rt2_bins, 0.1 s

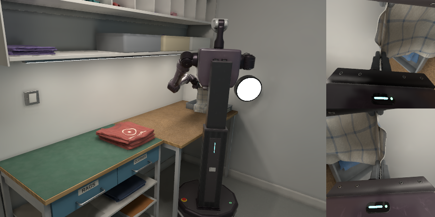R 651 -42 1056, 76 -43 -50, 43 -24 87, 3. L 708 56 1056, 75 -43 -50, -43 24 -87, 4. Base. Camera -1767 298 1517, 96 5 -28, 6 -100 3

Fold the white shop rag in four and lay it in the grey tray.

0 133 124 122 128 128 126 252 133 124 122 129 129 125 247 128 128 128
